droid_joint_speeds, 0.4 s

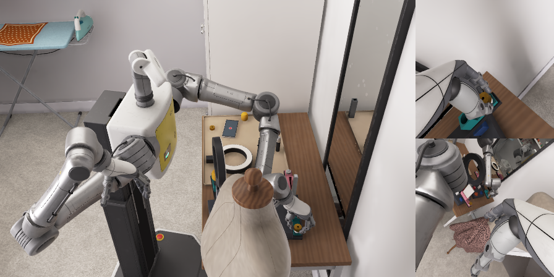R joints 125 147 -66 126 -46 113 158, 129 -427 570, -3 -22 -97, 76 63 -17, 104, tips 9 -10 133, 25 112 135, 7 113 135, -11 113 131. L joints 83 17 -97 90 44 -70 103, 653 -122 155, -2 1 -100, -100 5 2, 25, tips 15 -31 134, 25 -67 136, 7 -77 136, -11 -44 71. Torso joints 795. Base. Camera 588 -1190 1515, -19 73 -65, 98 22 -4

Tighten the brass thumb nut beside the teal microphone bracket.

[0.00, 0.01, -0.01, 0.00, -0.01, 0.00, -0.01, 0.00, 0.000, 0.000, 0.000, 0.000, 0.000, 0.000, 0.000, 0.000, 0.000, 0.000, 0.000, 0.000, 0.16, 0.28, -0.29, -0.02, 0.38, 1.46, -1.67, 0.96, 0.003, -0.027, -0.006, -0.002, 0.008, -0.004, 0.000, 0.014, -0.004, 0.000, 0.000, -0.009, 0.001, 0.000, 0.000, 0.000]
